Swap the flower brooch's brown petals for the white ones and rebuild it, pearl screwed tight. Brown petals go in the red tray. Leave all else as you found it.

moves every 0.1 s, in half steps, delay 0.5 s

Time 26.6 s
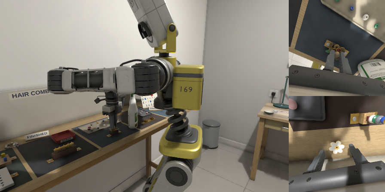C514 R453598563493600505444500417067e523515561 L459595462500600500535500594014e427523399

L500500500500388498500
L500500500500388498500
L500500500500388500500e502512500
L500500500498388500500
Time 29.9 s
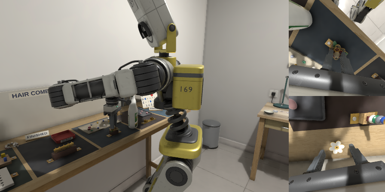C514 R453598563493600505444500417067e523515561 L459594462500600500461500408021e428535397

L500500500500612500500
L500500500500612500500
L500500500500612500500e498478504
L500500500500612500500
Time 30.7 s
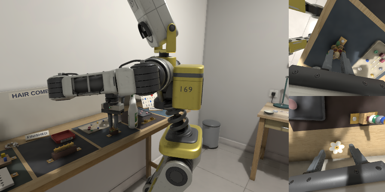C514 R453598563493600505444500417067e523515561 L459594462500600500412500548021e427528398

L500500500500612502500e500484504
L500500500500612500500
L500500500500612500500
L500500500500612500500
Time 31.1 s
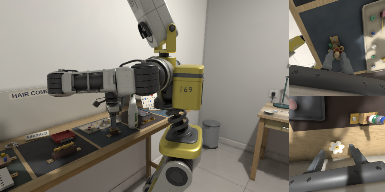C514 R453598563493600505444500417067e523515561 L459594462500600501477500597021e427525399

L500500500500614500500e501486506
L500500500500612500500
L500500500500612500500
L500500500500606500500
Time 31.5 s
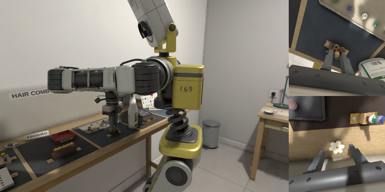C514 R453598563493600505444500417067e523515561 L459594462500600500556500583021e427522400

L500500500500578500500
L500500500500546500500
L500500500500520500500
hold
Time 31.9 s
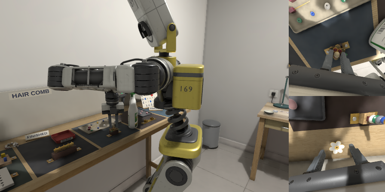C514 R453598563493600505444500417067e523515561 L459594462500600500600500503021e427520401

hold
L500500500500500500479
hold
hold
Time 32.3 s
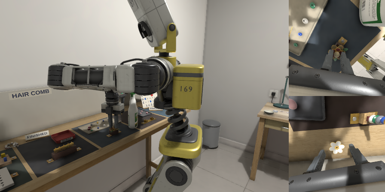C514 R453598563493600505444500417067e523515561 L459594462500600500593500464021e427519401

hold
hold
hold
L500500500500452500500e498496498
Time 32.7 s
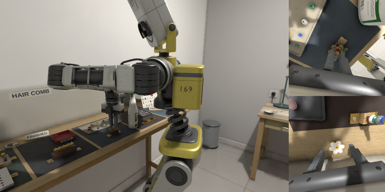C514 R453598563493600505444500417067e523515561 L459594462500600500593500463014e427519401

L500500500500406500500
L500500500500390500500
L500500500500388500500
L500500500500388500500
L500500500500388500500e498504496
L500500500500388500500
L500500500500388500500
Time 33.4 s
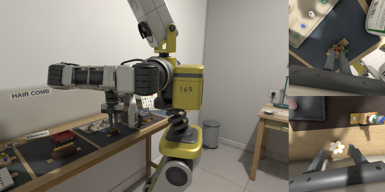C514 R453599563493600505444500417067e523515561 L459594462500600500600500496014e427519401

L500500500500388500500
L500500500500388500500
L500500500500388500500e500508498
L500500500500388500500
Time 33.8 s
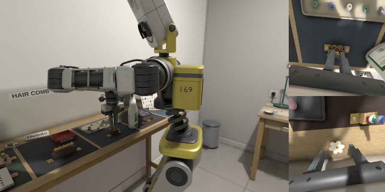C514 R453599563493600505444500417067e523515561 L459594462500600500562500578014e427522400

L500500500500388500500
L500500500500388498500
L500500500500388498500e500510496
L500500500500388500500
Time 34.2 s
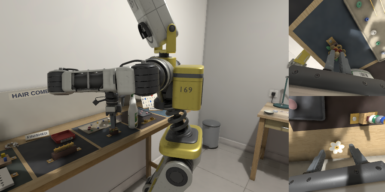C514 R453598563493600505444500417067e523515561 L459594462500600500484500599014e427525399

L500500500498388500500
L500500500500388500500
L500500500500388500500
L500500500500388500500e500512496
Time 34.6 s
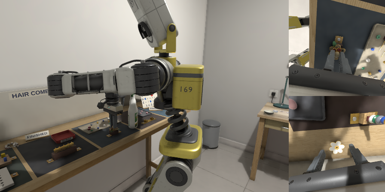C514 R453598563493600505444500417067e523515561 L459594462500600500422500563014e427527398

L500500500500386498500
L500500500500386500500
L500498500500388500500
L500498500500388500500e502514496
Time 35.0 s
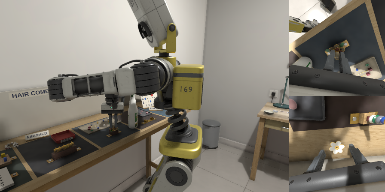C514 R453599563493600505444500417067e523515561 L459594462500600500401500484014e428530398

L500498500500388500500
L500498500500388500500
L500498500500388500500
L500498500500394500500e504516498
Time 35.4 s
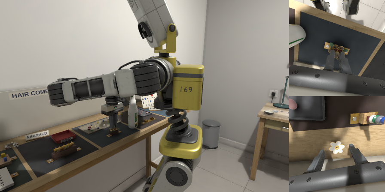C514 R453598563493600505444500417067e523515561 L459594462500600500446500416014e428534397

L500498500500422500500
L500498500500456500500
L500500500500480500500
L500500500
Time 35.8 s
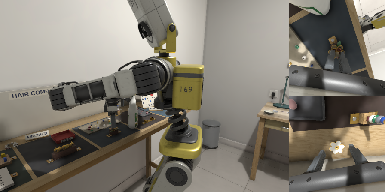C514 R453598563493600505444500417067e523515561 L459594462500600500526500404014e429538397

hold
hold
L500502500
L500506500500500500510
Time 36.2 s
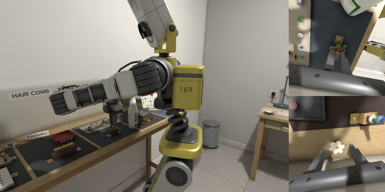C514 R453598563493600505444500417067e523515561 L459593462500600500575500434014e430540396

L500506500500500500507
L500502500500508500500
L500500500500548500500
L500500500500588500500
L500500500500608500500e494474503
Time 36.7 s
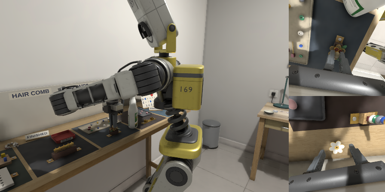C514 R453598563493600505444500417067e523515561 L459594462500600500577500436014e430541396

L500498500500612500500
L502500500500612500500
L500500500500612500500
L500500500500612500500
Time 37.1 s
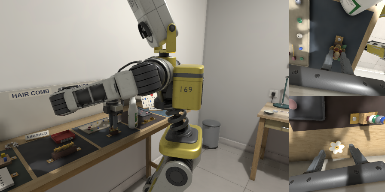C514 R453598563493600505444500417067e523515561 L459594462500600500567500426021e430540396

L500500500500612500500e496476504
L500500500500612500500
L500498500500612500500
L500500500500612500500
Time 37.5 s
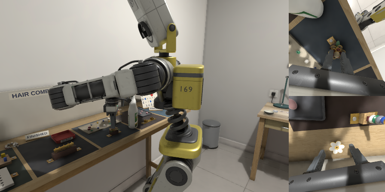C514 R453598563493600505444500417067e523515561 L459594462500600500481500402021e428535397

L500500500500612500500
L500500500500612500500
L500500500500612500500e498478504
L500500500500612500500
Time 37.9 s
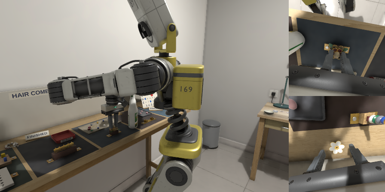C514 R453598563493600505444500417067e523515561 L459594462500600500420500440021e428531398

L500500500500612500500
L500500500500612500500
L500500500500612500500
L500500500500612500500
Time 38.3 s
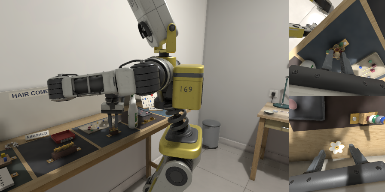C514 R453598563493600505444500417067e523515561 L459594462500600500402500519021e427529398

L500500500500612500500e500484504
L500500500500612500500
L500500500502612500500
L500500500502612500500
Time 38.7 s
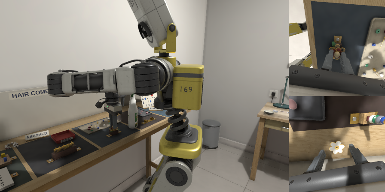C514 R453598563493600505444500417067e523515561 L459594462500600500448500585021e427525399

L498500500500612500500e501486506
L500500500500614500500
L500500500500612500500
L500500500500612500500
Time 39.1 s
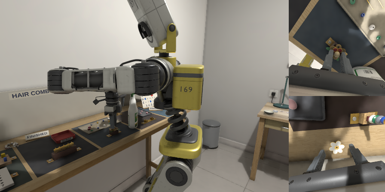C514 R453598563493600505444500417067e523515561 L459594462500600500538500592021e427522400

L500500500502606500500
L500500500502578500500
L500500500500546500500e500492502
L500500500500520500500
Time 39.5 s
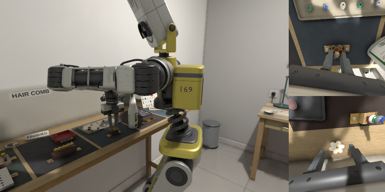C514 R453598563493600505444500417067e523515561 L459594462500600500590500543021e427520400

hold
hold
L500498500500500500479
hold
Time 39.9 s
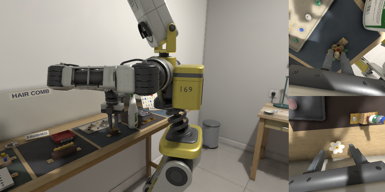C514 R453598563493600505444500417067e523515561 L459594462500600500595500468021e427519400

L500500500
hold
hold
hold
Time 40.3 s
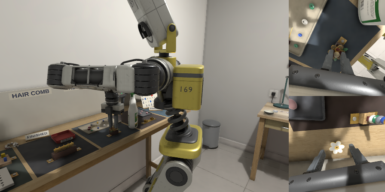C514 R453598563493600505444500417067e523515561 L459594462500600500593500463021e427519400

L500500500500452500500
L500500500500406500500
L500500500500390500500e500504500
L500500500498390500500
L500500500498388500500
L500500500500388500500
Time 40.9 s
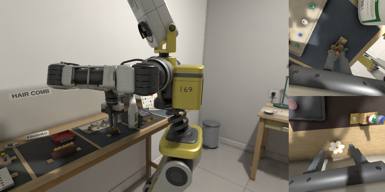C514 R453598563493600505444500417067e523515561 L459594462500600500593500463014e427519400

L500500500500388500500
L500500500500388500500e500508498
L500500500500388500500
L500500500500388500500
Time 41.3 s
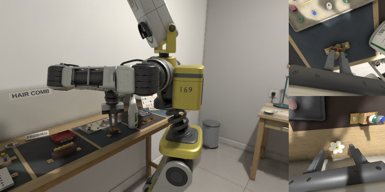C514 R453599563493600505444500417067e523515561 L459594462500600500593500536014e427520400

L500500500500388500500e500510498
L500500500500388500500
L500500500500388500500
L500500500500386500500e500510498
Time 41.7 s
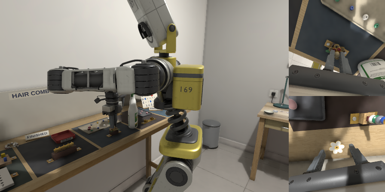C514 R453598563493600505444500417067e523515561 L459594462500600500535500594014e427523399

L500500500500386500500
L500500500500388498500
L500500500500388498500
L500500500500388500500e500508498
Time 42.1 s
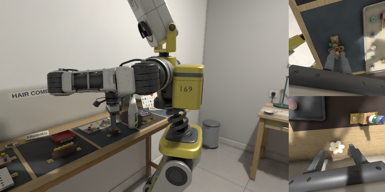C514 R453598563493600505444500417067e523515561 L459594462500600500454500589014e427525399

L500500500498388500500
L500500500500388500500
L500500500500388500500
L500500500500388500500
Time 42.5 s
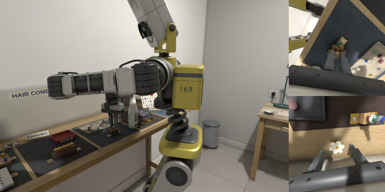C514 R453598563493600505444500417067e523515561 L459594462500600500403500525014e427528398

L500500500500388500500e502516496
L500498500500388500500
L500498500500388500500
L500498500500388500500e502516496
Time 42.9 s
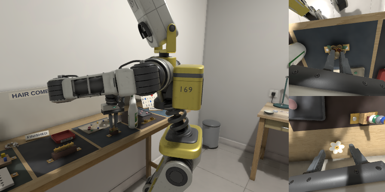C514 R453598563493600505444500417067e523515561 L459594462500600500416500445014e428531398

L500498500500388500500
L500498500500394500500
L500498500500422500500
L500498500500454500500
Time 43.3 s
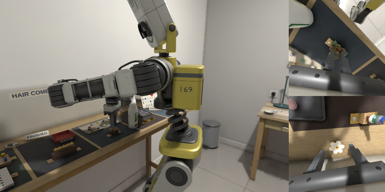C514 R453598563493600505444500417067e523515561 L459594462500600500485500401014e428535397

L500500500500480500500
hold
L500500500
hold
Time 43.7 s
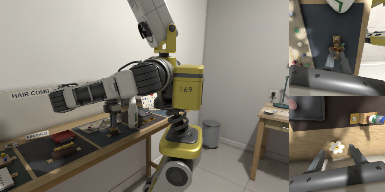C514 R453598563493600505444500417067e523515561 L459594462500600500562500421014e429539396

hold
L500496500
L500492500500502500500
hold
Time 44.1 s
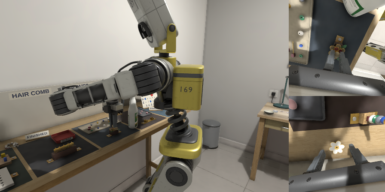C514 R453598563493600505444500417067e523515561 L459593462500600500577500436014e430540396

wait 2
L498484496e496484500
L495472489500502500500
L482478466
L467492440500502500500
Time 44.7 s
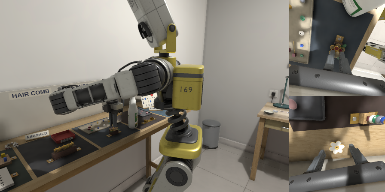C514 R453598563493600505444500417067e523515561 L459592462500600500576500435014e429540396

L459504423
L459516423500502500500
L469540442500504500500
L482560466
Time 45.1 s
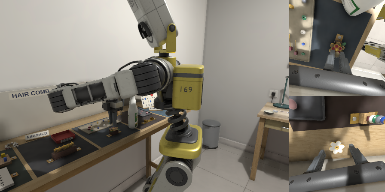C514 R453598563493600505444500417067e523515561 L459589461500600500576500435014e429537395

L492558483
L497544494
L498528498e502504500
L500518500e500500502
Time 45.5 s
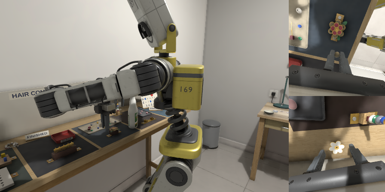C514 R453598563493600505444500417067e523515561 L451590446500600501575500434014e428537378

hold
hold
hold
L500500500500500500510
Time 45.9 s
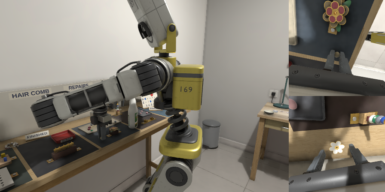C514 R453598563493600505444500417067e523515561 L448601441500600500574500433014e430542371

hold
hold
hold
L500490500
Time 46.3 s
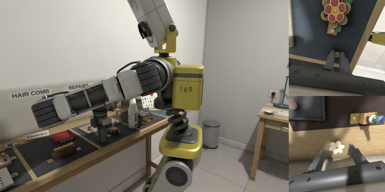C514 R453598563493600505444500417067e523515561 L448603441500600500574500433014e430542372

L502474502
L503454508500502500500
L508434517
L520436537500502500524
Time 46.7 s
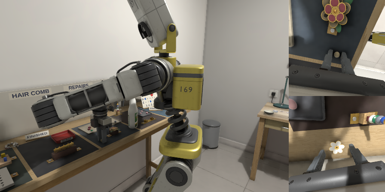C514 R453598563493600505444500417067e523515561 L448603441500600500574500433024e430542372

L535458564
L539480579
L540494575e505498591
L530506556
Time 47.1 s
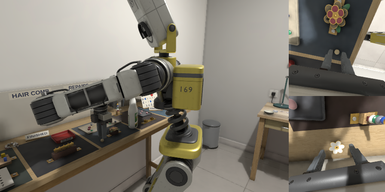C514 R453598563493600505444500417067e523515561 L449596442500600500574500432024e429540372

L516516532
L507518513
L502510502
L500504500500502500500
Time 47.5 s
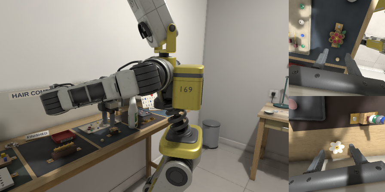C514 R453599563493600505444500417067e523515561 L456588456500600500573500432048e428537387

hold
L500500500
L500504500500498500492
L500514500
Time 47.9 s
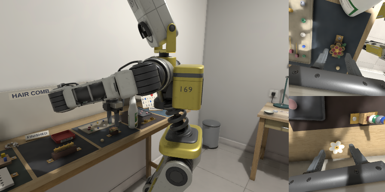C514 R453598563493600505444500417067e523515561 L459591462500600500573500432048e429538396

L500522500500498500500
L500524500500498500500
L498516500500498500500
L498508500
